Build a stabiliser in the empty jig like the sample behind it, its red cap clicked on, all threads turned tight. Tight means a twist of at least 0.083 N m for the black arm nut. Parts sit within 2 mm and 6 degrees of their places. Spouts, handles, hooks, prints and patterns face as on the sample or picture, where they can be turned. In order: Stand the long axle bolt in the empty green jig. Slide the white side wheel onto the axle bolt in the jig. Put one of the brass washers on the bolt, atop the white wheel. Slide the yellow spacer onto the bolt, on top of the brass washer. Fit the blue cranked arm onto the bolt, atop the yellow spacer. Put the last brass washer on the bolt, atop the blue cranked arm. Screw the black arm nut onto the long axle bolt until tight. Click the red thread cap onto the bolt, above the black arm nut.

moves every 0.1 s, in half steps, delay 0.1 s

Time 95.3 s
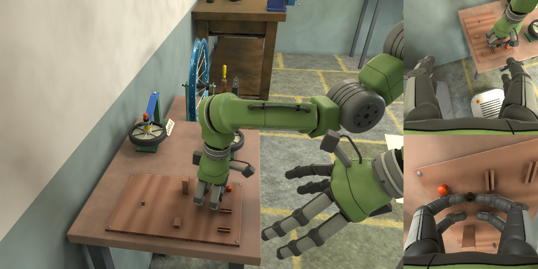C534 R505640385493600503469500405015t519484631i518515630m482515630r482486631e585582400 L536593334434570528543505590126t518574647i518426647m482426647r482574647e646566288

Rt500501500i500500501m500495500
Rt500501498i500497498m500497498r500503498
Rt500504496i500492495m500494496r500506495
Rt500506495i500489493m500492494r500509494
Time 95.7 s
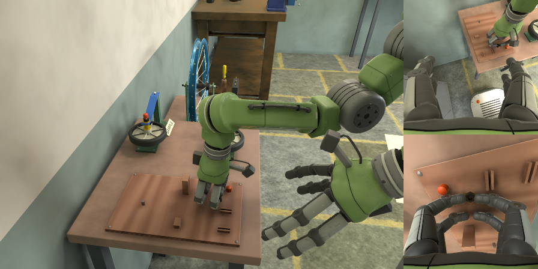C534 R505640385493600503469500405012t519485631i518513631m482510629r482490630e585582400 L536593334434570528543505590126t518574647i518426647m482426647r482574647e646566288

Rt500506497
Rt500508497i500489495m500494498r500507498
R500498502500502500500
R500486502498514500500i500488495m500494498
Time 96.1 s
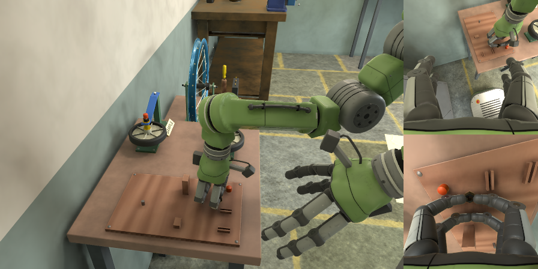C534 R505640385493600503469500405010t519486630i518512630m482507627r482495627e585582400 L536593334434570528543505590126t518574647i518426647m482426647r482574647e646566288

R503474504498530498500r500506497
R506460513498550498500
R510452527498568498500
R514450543496578499500e504488512
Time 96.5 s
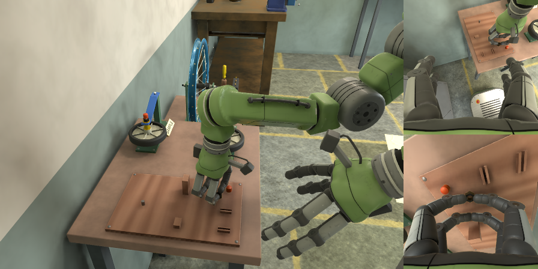C534 R506634387494600503445499417010t519486631i518512631m482507628r482495628e585580400 L536593334434570528543505590126t518574647i518426647m482426647r482574647e646566288

R518458554495584497500e502492516
R519464562495586497500e504486518 Le500500500
R519464562497586496500i500487492
R519466562497584496500
